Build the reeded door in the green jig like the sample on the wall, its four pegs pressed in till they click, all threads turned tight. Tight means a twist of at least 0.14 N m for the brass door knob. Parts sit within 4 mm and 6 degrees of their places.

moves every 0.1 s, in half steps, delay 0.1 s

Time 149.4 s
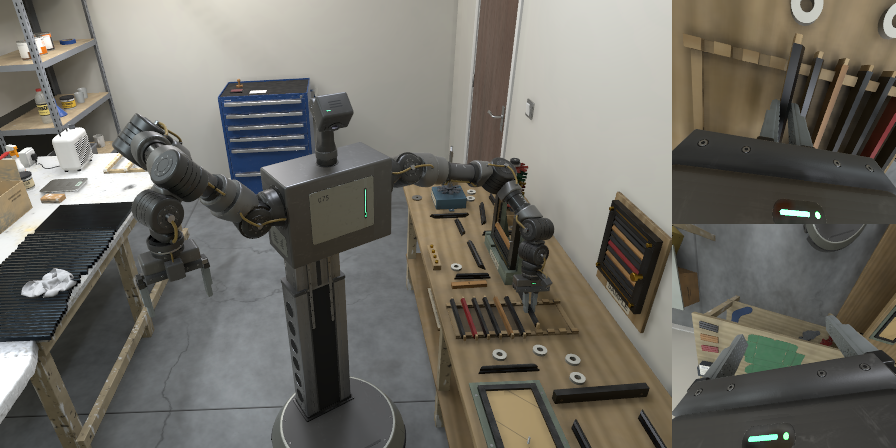C529 R413658460500600500586500550110e389590519 L653786597500598479400500499013e632685659

R500496500 L500496500e501492498
R500484500e500484500 L500484500e503478499
R498470499e500470500 L500470500e500466500
R497456501e502458501 L500456500e501458503
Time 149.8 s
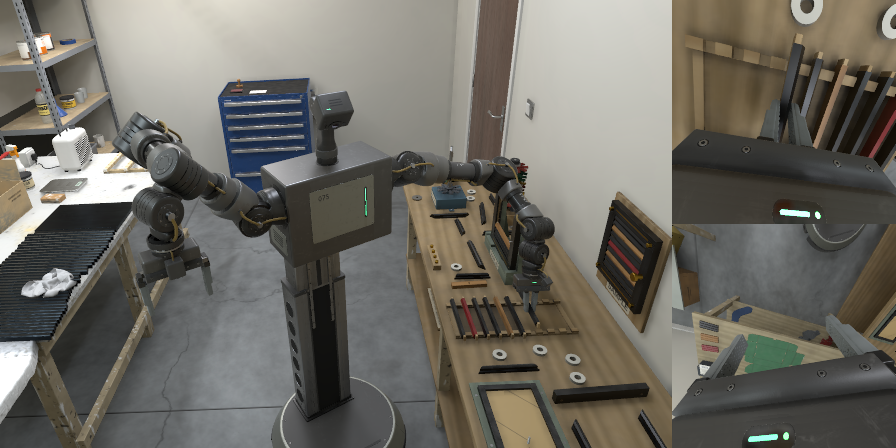C529 R413655460500600500586500550110e389586519 L653783597500598479400500499013e633681658

R499448502e505452503 L499446502e500450504
R502450501e505454503 L499450502e501452503
R500456500e502458501 L500458500e500458500
R500462500e500460500 L500462500e500462500
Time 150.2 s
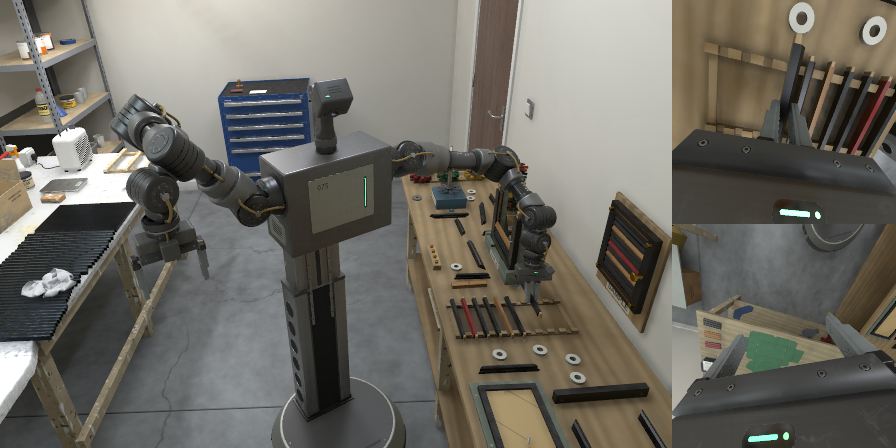C529 R413645460500600500586500550110e390578520 L653773597500598479400500499013e633672659

R500462500e500460500 L500460500e500460500
R500462500e498462499 L498462499e500460500
R500468500e495464497 L498468499e499466497
R500482500e491476495 L500482500e499476497
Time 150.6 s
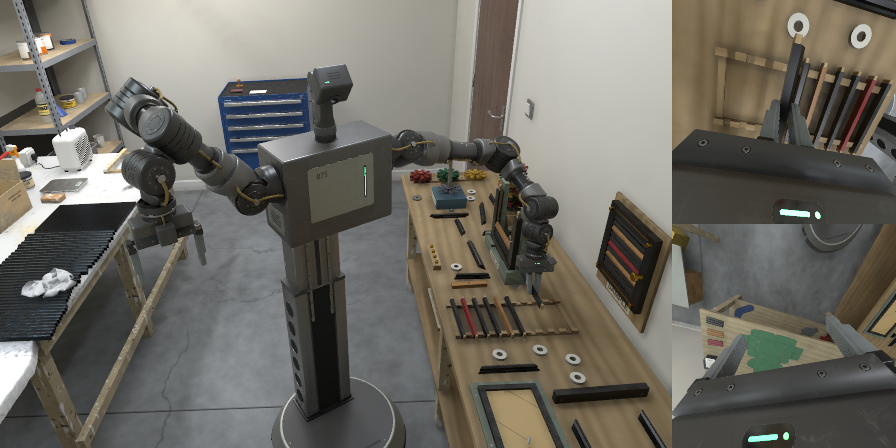C529 R413637460500600500586500550110e390569520 L653765597500598479400500499013e633664659

hold
hold
hold
hold
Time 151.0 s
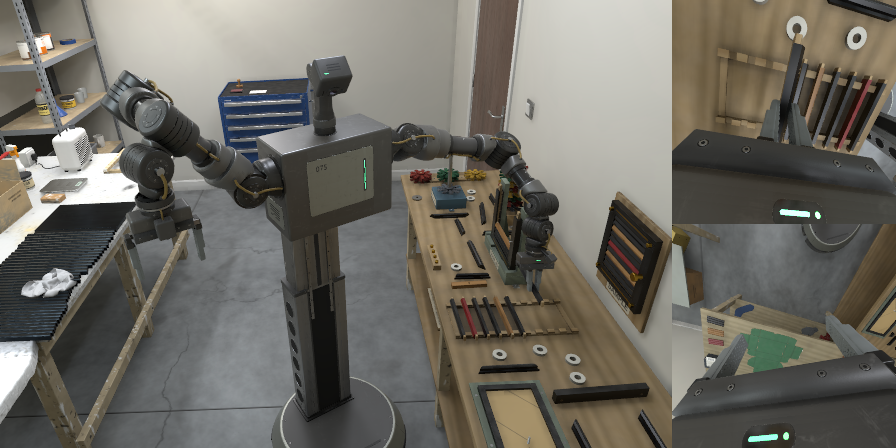C529 R413635460500600500586500550110e389566519 L653763597500598479400500499013e633661658

R499498502 L498494504
L489478517
L477462531
L467442546
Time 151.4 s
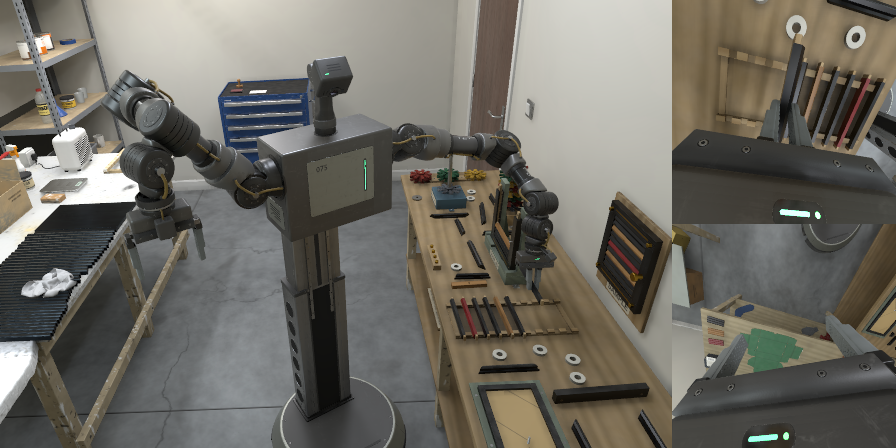C529 R413634460500600500586500550110e389566519 L653761598500598479400500499013e633659660

L460430560
L459426569
L461426574
L466428577
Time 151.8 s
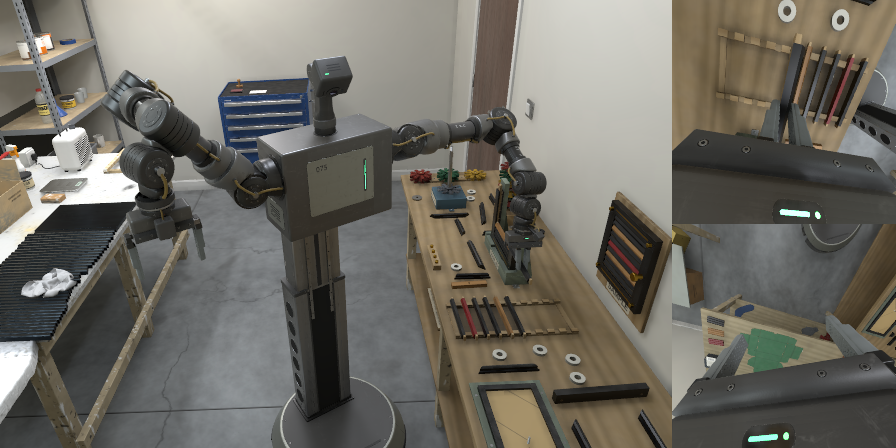C529 R413634460500600500586500550110e389566519 L644745613501598479400501499013e628634674

L473432578
L478436585
L482440590
L489444594
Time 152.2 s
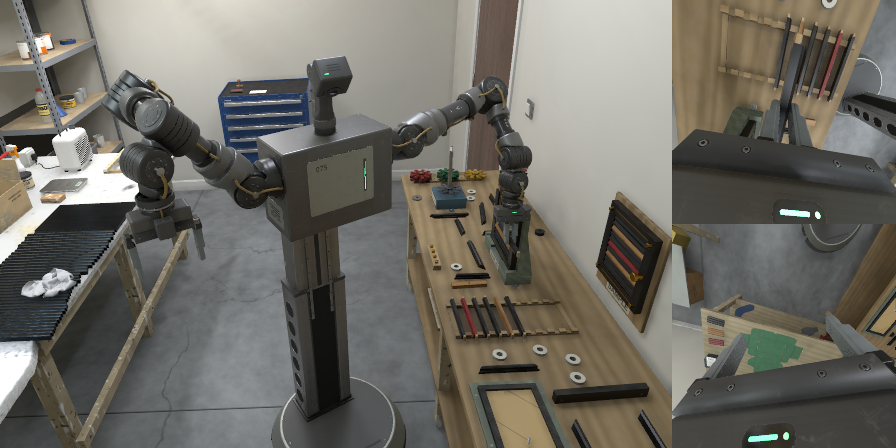C529 R413634460500600500586500550110e389566519 L638730631500598479400500499013e619611682

L497446596500498500500e441426530
L505454599
L513462601500500500500
L521468601
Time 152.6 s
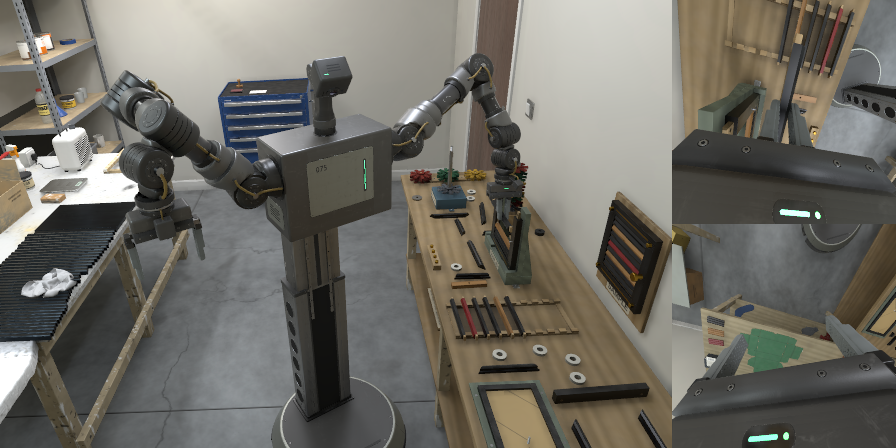C529 R412634460500600500586500550110e389566519 L638719652501598479400500498013e607597687

L529474601
L539484599
L548492595
L551504579
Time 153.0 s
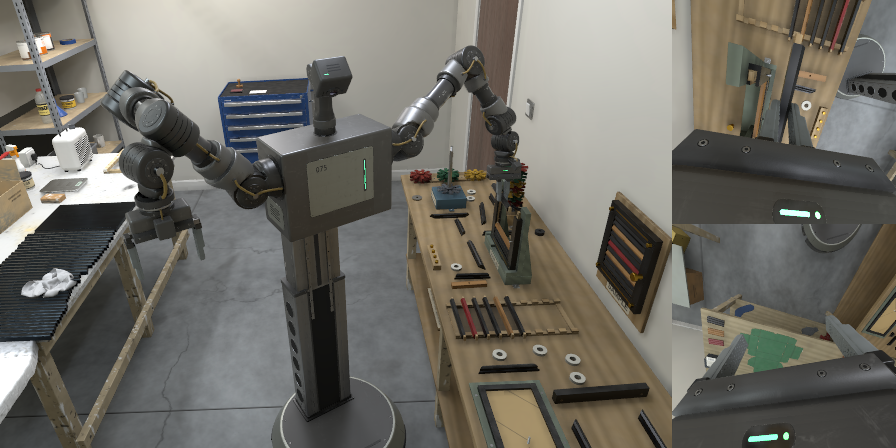C529 R413634460500600500586500550110e389566519 L645714674500598479400500498013e604596689

L553514562
L541528533
L523534508
L510524498
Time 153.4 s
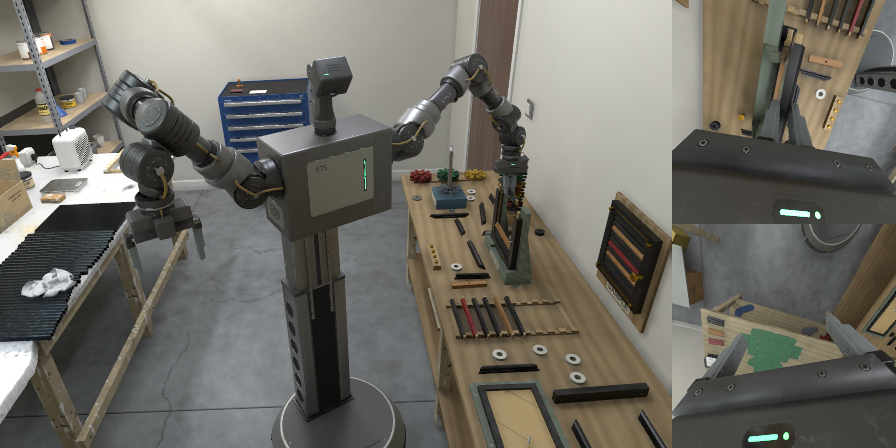C529 R413634461500600500586500550110e389566519 L655718685500598479400500499013e609603689

hold
hold
hold
hold
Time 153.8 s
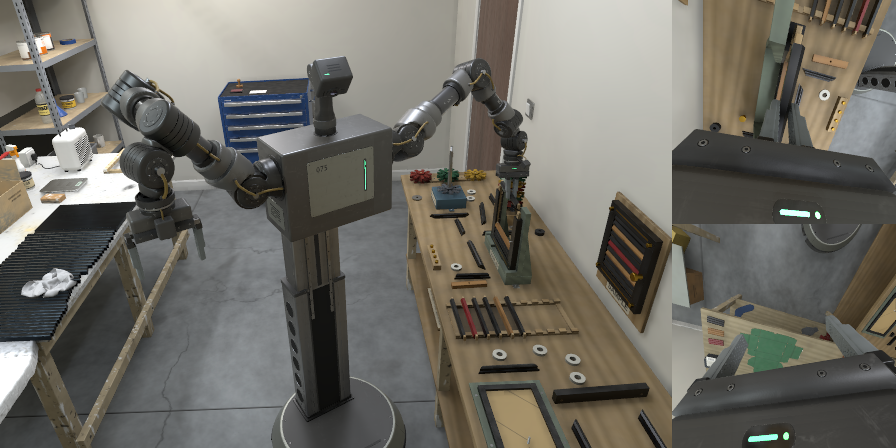C529 R413634460500600500586500550110e389566519 L655720685501598479400500498013e610604689

hold
L501512503502500501500
L501524503504500500500
L499530502509500500500
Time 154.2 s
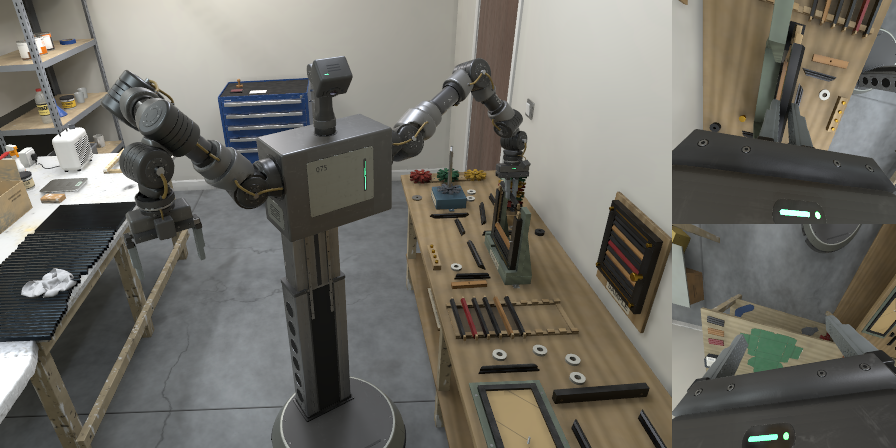C529 R413634460500600500586500550110e389566519 L656721685500598480400500498013e610605689

L499528502509500500500
L500522500
L500516500503500499500
L499512497
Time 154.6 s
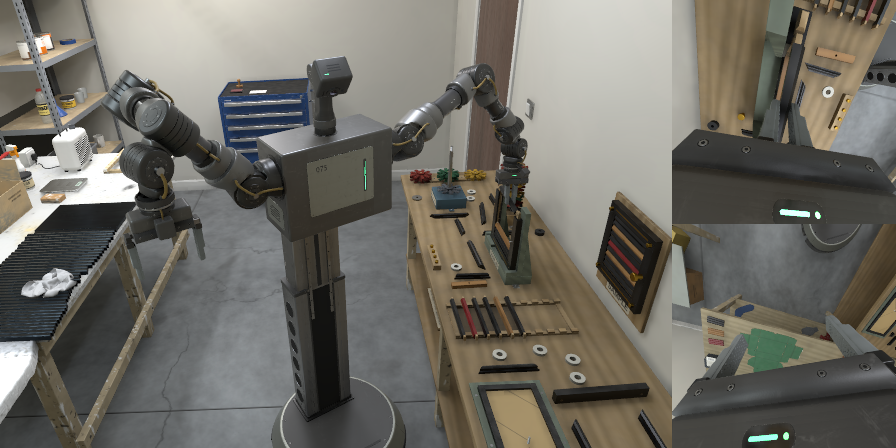C529 R413634460500600500586500550110e389566519 L656728685500599485400500498013e613609687

L500514496
L500516496
L498518499
L499524502493500501500
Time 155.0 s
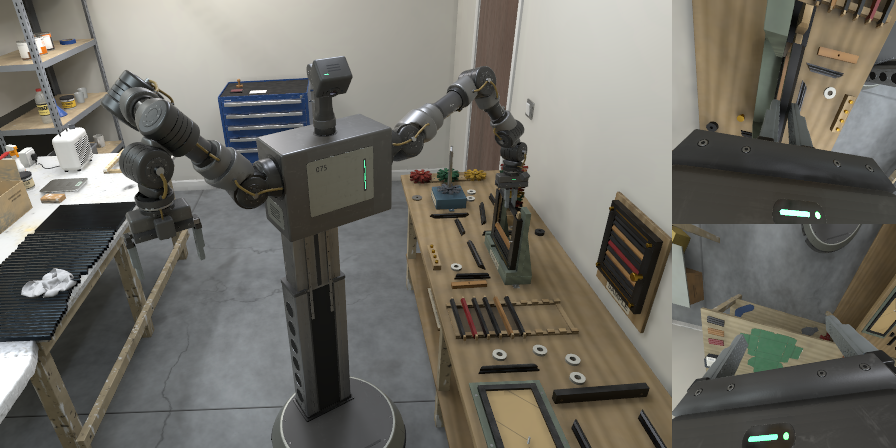C529 R413634460500600500586500550110e389566519 L656730685501599486400500498014e615611687

L501536503484500501500
L502562501e511560510
L502586501
L501596498
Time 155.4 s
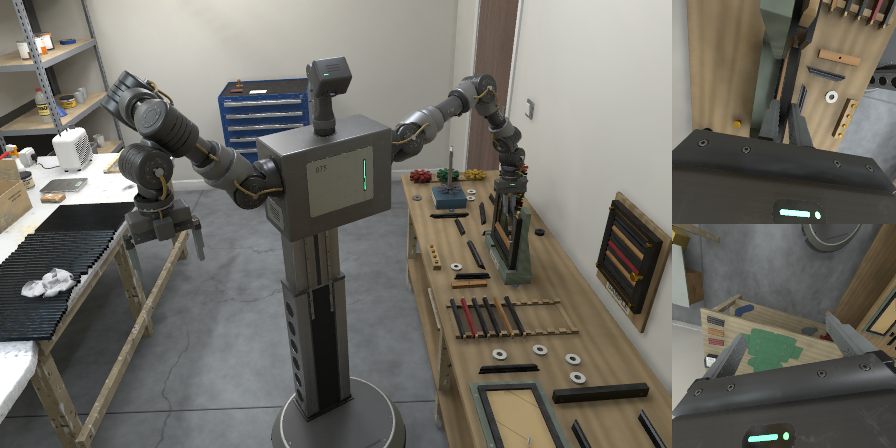C529 R412635460500600500586500550110e389566519 L655741685500598480400500499014e618623687

L501592498
L501574498
L500556500
L497538501
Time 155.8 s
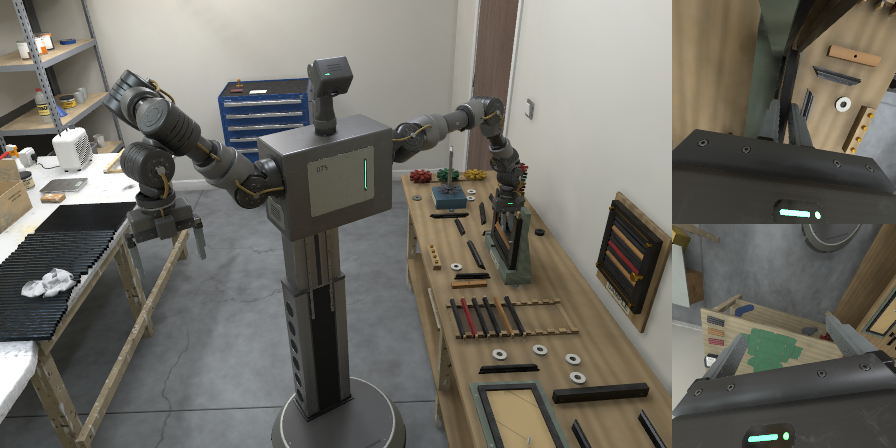C529 R413634460500600500586500550110e389566519 L656759685500598478400500499014e624638682

L497528501
L499518502
hold
L500504500
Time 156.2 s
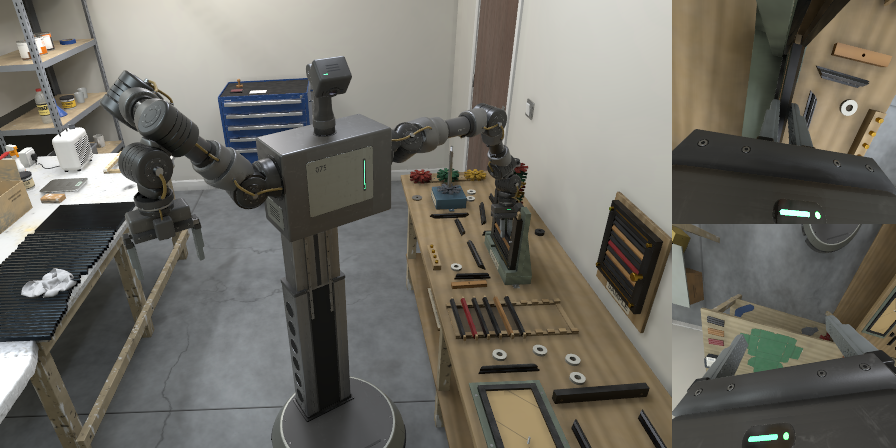C529 R412634460500600500586500550110e389566519 L655764685501598478400500498014e625641680

hold
hold
hold
L500502500502500501513
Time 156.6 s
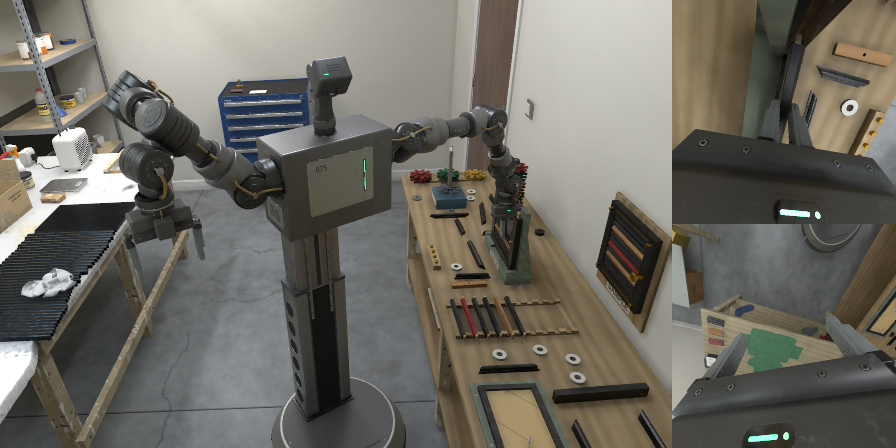C529 R412634460500600500586500550110e389566519 L656764685501598478400500499013e625641680

hold
hold
hold
hold
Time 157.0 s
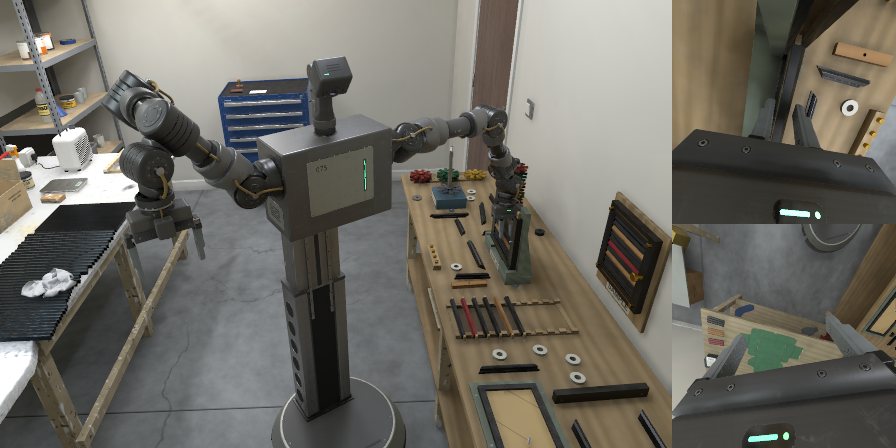C529 R413634460500600500586500550110e389566519 L656764685500598479400500499026e625641679

L499500502500500500500
L499488502
L499466502
L492448498498498499500
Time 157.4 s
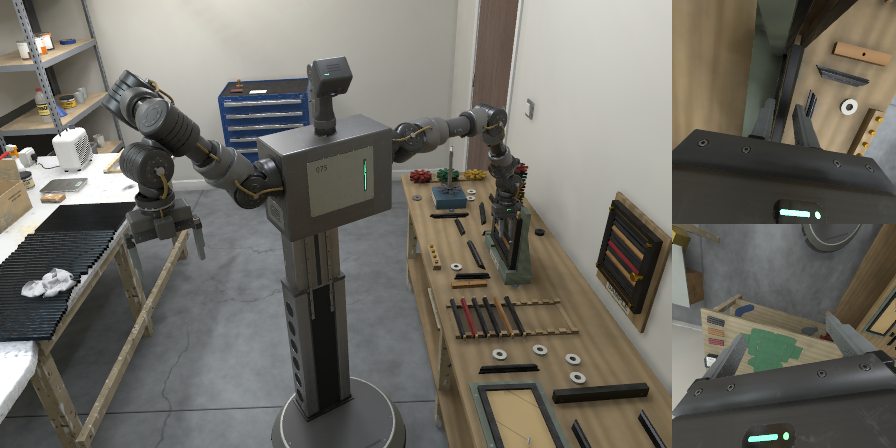C529 R413634460500600500586500550110e389566519 L656761685500598479400500499026e624638681

L475440492
L454440480
L435446468
L425454454
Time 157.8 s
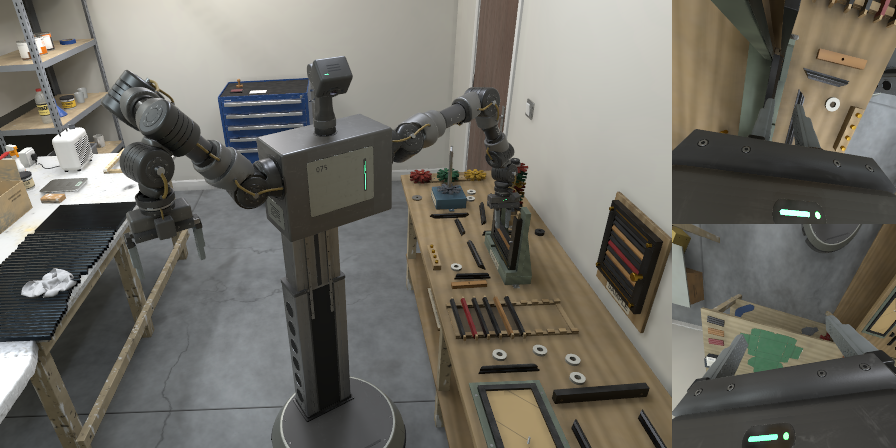C529 R413634460500600500586500550110e389566519 L648750682501598478400501498026e619627687

L422464441
L427478428
L436492419
L445504415
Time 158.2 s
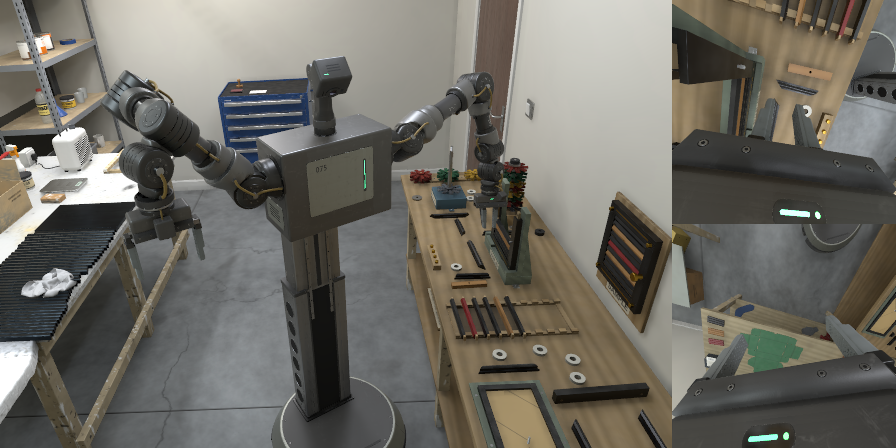C529 R412634460500600500586500550110e389566519 L630743666501598478400501498026e614615689

L450516411
L456526407
L462532408
L468538409
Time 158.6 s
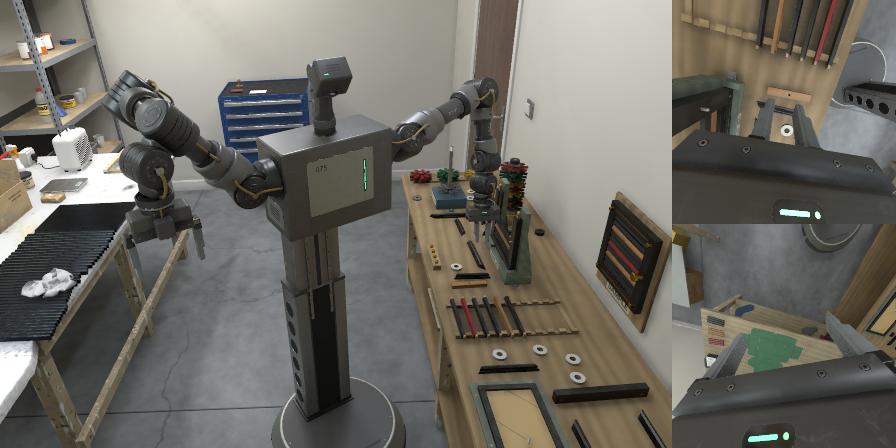C529 R413634460500600500586500550110e389566519 L620748646501598478400500498026e619622685

L473542409
L473548409500502500500
L476552413
L476554415
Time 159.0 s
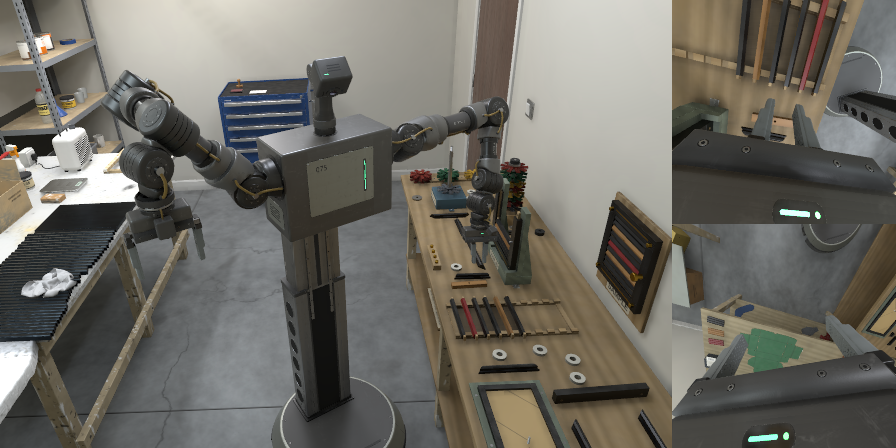C529 R413634460500600500586500550110e389566519 L614759626501598478400500499026e627640676

L478558416
L478560421
L477564423
L474566428e509580426
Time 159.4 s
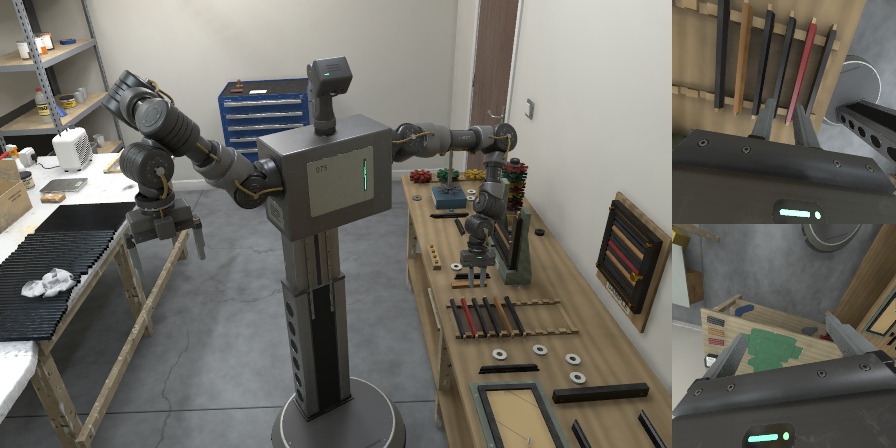C529 R413634460500600500586500550110e389566519 L610771611501598478400500499026e631654666

L474568432e503576425
L478558443e496566439
L479544462
L486526479
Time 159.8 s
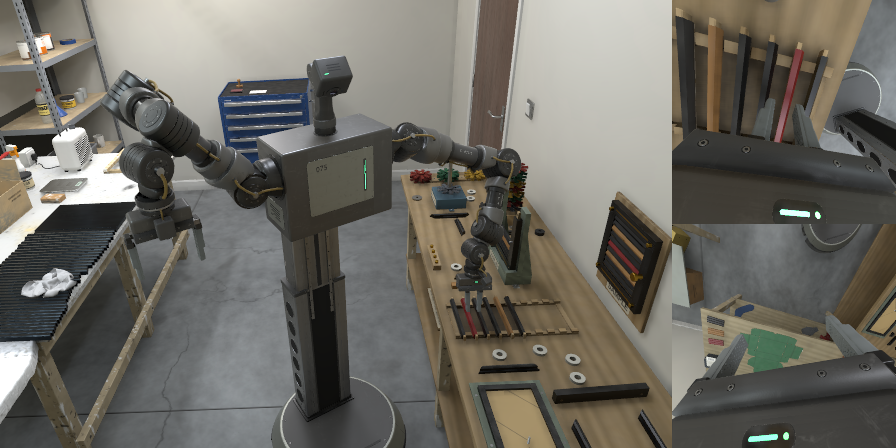C529 R413634460500600500586500550110e389566519 L605785597500598479400500499026e632671651

L495512493
L500502500
L499500502502500501500
hold
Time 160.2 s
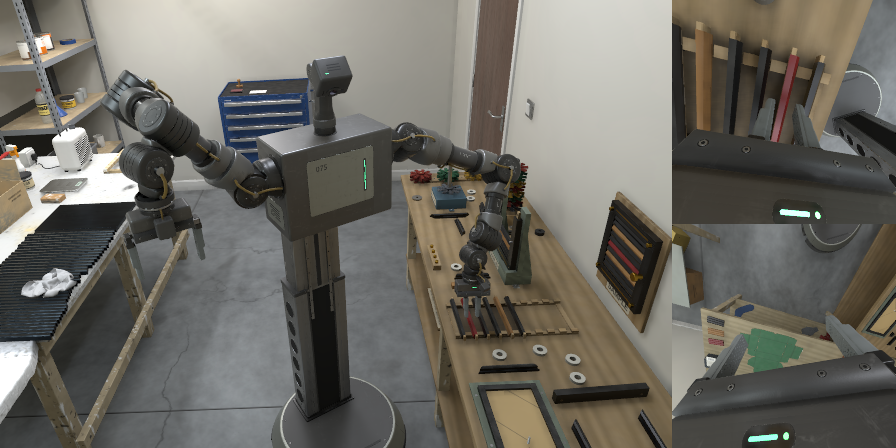C529 R413634460500600500586500550110e389566519 L604787595500598479400500498026e631675648

hold
L500498500
hold
hold
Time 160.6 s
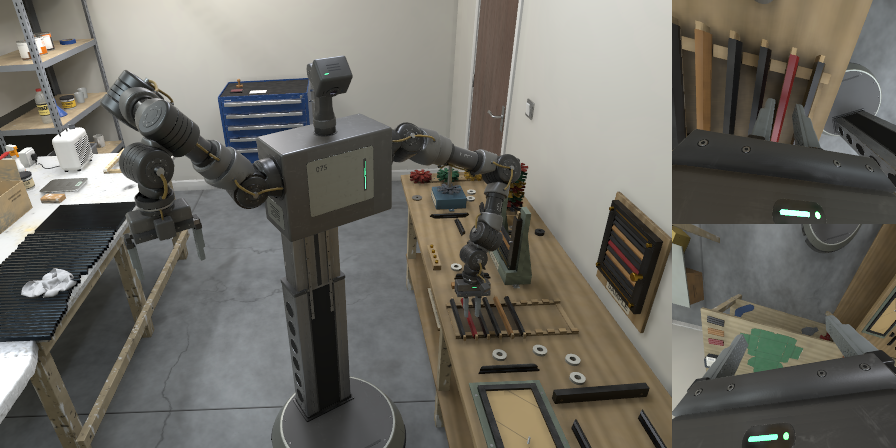C529 R413634460500600500586500550110e389566519 L604787595500598479400500498026e631675648

L500512504
L498524508
L497528505
L501528503
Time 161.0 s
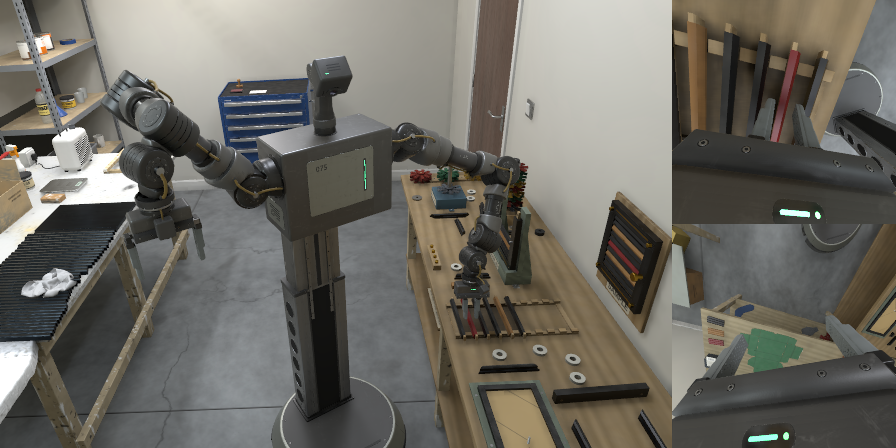C529 R413634460500600500586500550110e389566519 L603791596500598479400500499026e630677647

L500528500
L500524500
hold
hold
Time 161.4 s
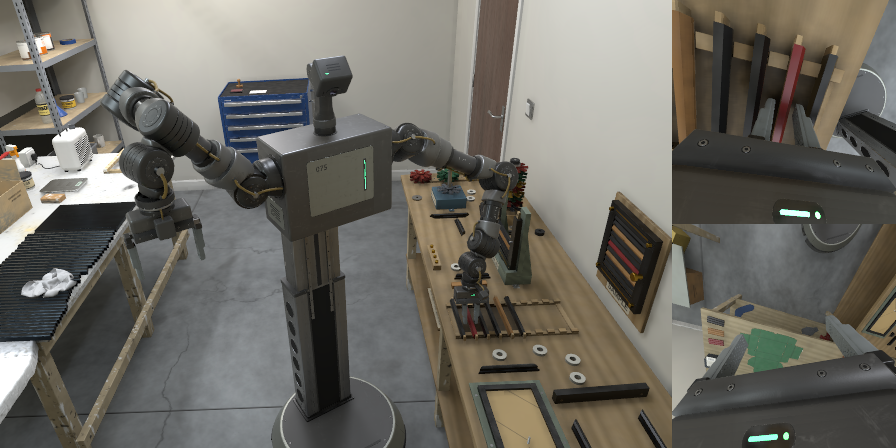C529 R413634460500600500586500550110e389566519 L603796596500598479400500499026e629680646

L500500500
L500500500498500499474
hold
hold
hold
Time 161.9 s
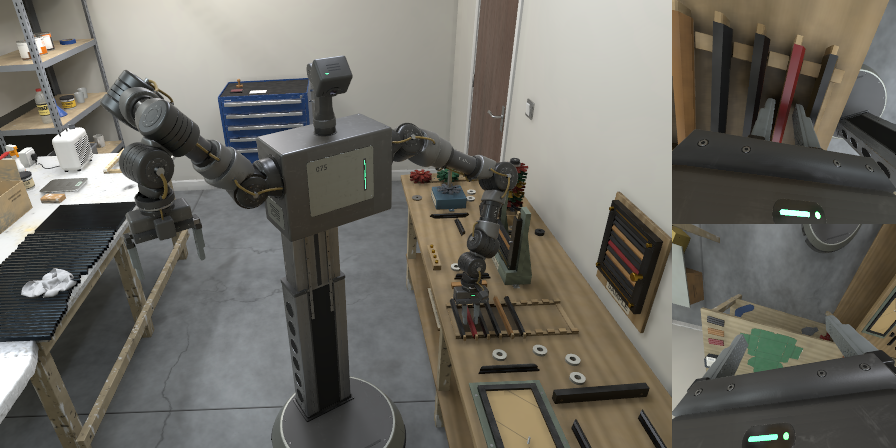C529 R413634460500600500586500550110e389566519 L603796596501598479400500499017e629680647

hold
hold
L500490500
L500468500
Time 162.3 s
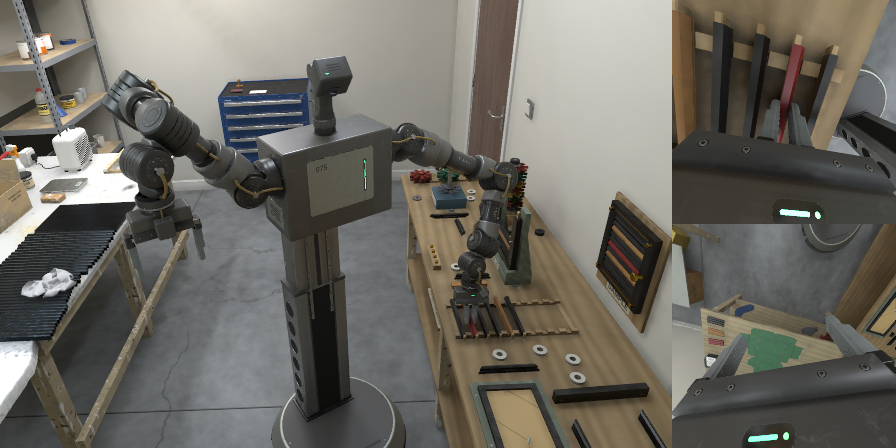C529 R413634460500600500586500550110e389566519 L603795596501598479400500499013e629680647

L500454500
L500456500
L500468500
L500486500
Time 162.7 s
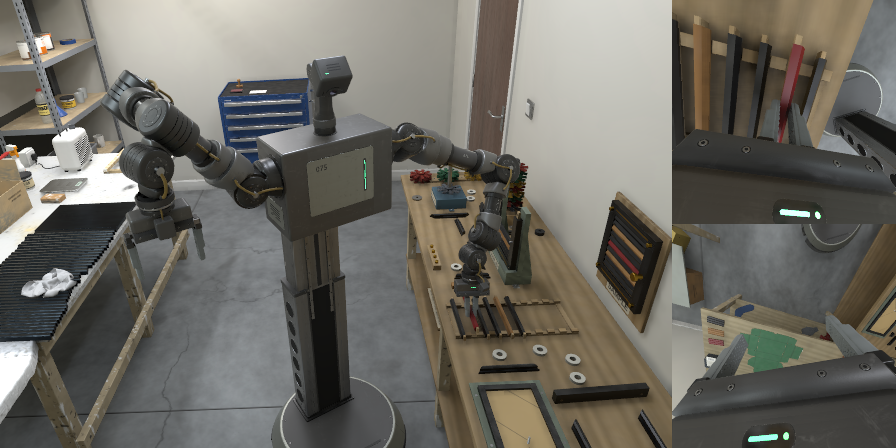C529 R413634460500600500586500550110e389566519 L603786596501598479400500499013e631674650

hold
L500500500
hold
L504490509
L513476523
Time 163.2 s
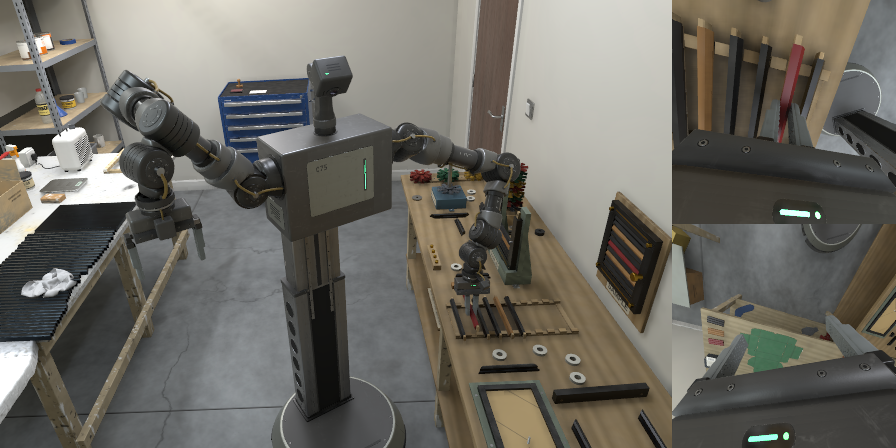C529 R413634460500600500586500550110e389566519 L603786597501598479400500499013e631674650

L523458539
L529442556
L534434565
L535432568
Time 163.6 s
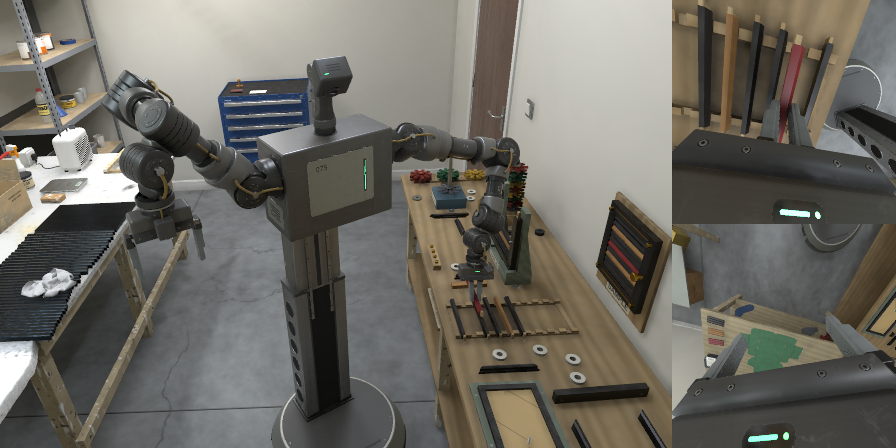C529 R413634460500600500586500550110e389566519 L610774608501598479400500498013e632660662

L532430569
L530428568
L530430568
L531432570
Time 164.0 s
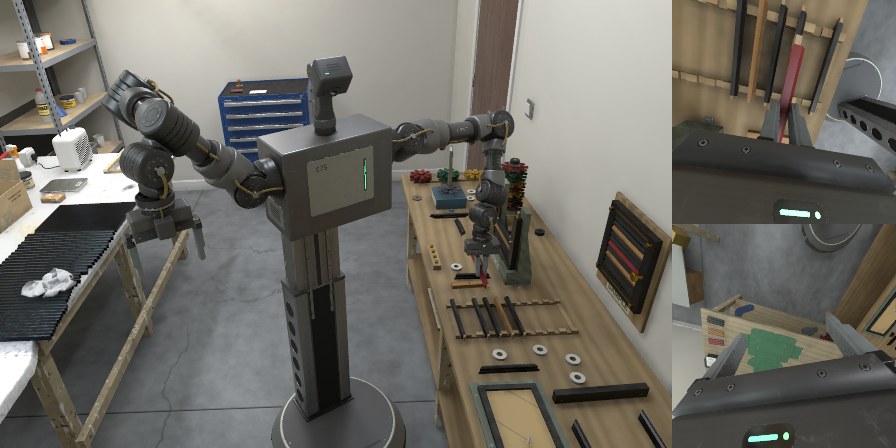C529 R413634460500600500586500550110e389566519 L616760621501598478400500498013e629645672

L531432570e462418552
L529432569e455420551
L531432570e451422547
L533434571
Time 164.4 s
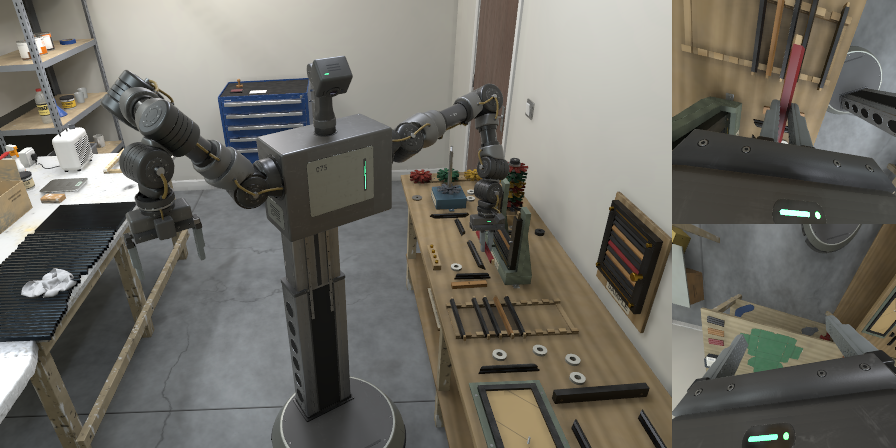C529 R413634460500600500586500550110e389566519 L624743639501598478400500498013e618622687

L535434572
L535436572
L535440572
L538444574
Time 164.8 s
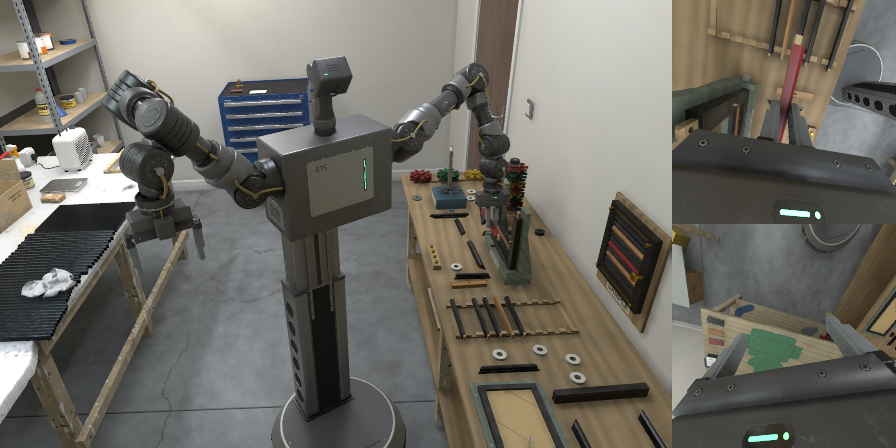C529 R413634460500600500586500550110e389566519 L631728655501598478400500499013e607607693

L543446577
L548450577
L552458577e482480504
L557468577e495496502
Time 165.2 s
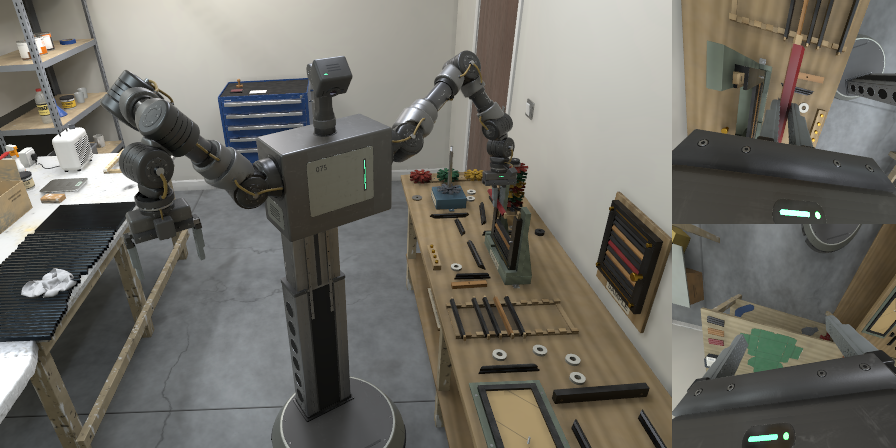C529 R413634460500600500586500550110e389566519 L640718669501598478400500499013e602600694

L558484571e511510497
L557502559e523524494
L547518540
L529532518
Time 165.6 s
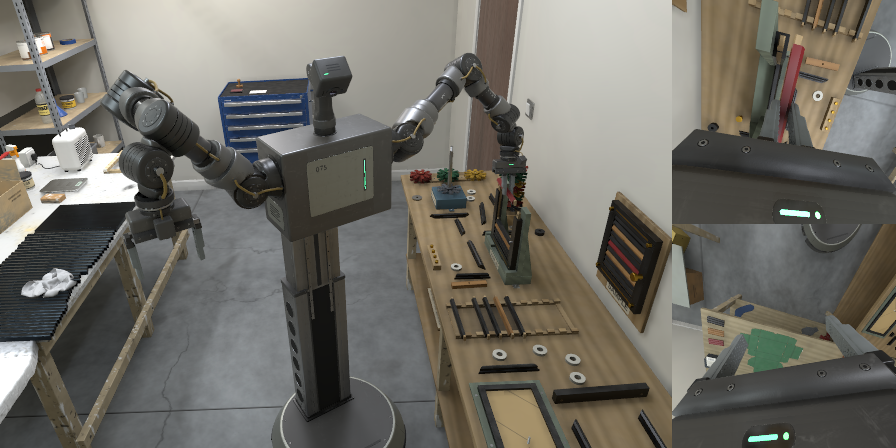C529 R413634460500600500586500550110e389566519 L654717684500598478400500499013e605603693

L514530503
hold
hold
L497498501
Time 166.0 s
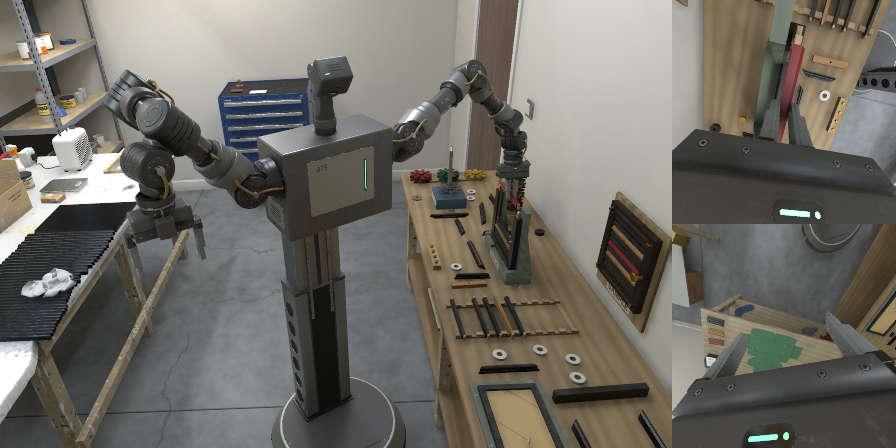C529 R413634460500600500586500550110e389566519 L656720685501598478400500499013e607607693

hold
hold
L500500500502500501500
L500500500
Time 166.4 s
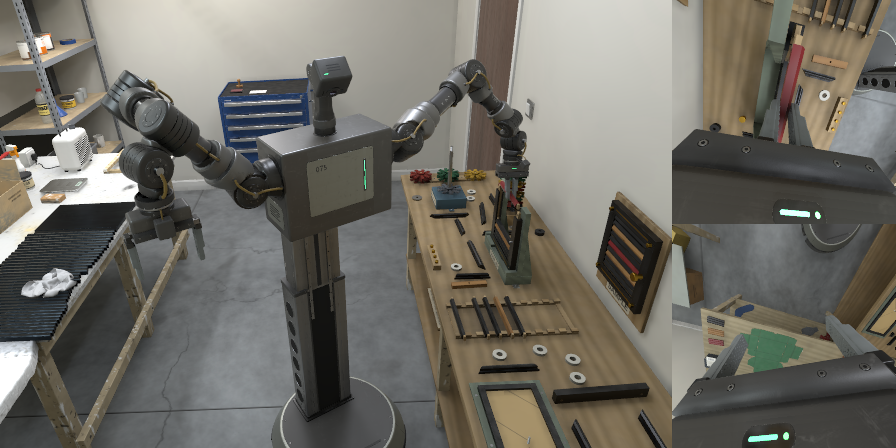C529 R413634460500600500586500550110e389566519 L655720685500598479400500499013e608607692

hold
L500506500
L500518500504500500500
L502526501507500499500
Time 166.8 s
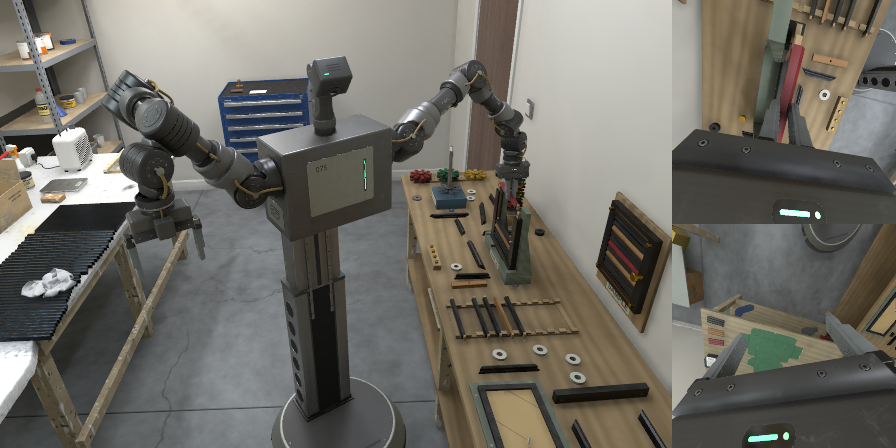C529 R412634460500600500586500550110e389566519 L655722685500598480400500499013e609608692

L502528501509500500500
L501524503
L500518500504500500500
L498514499
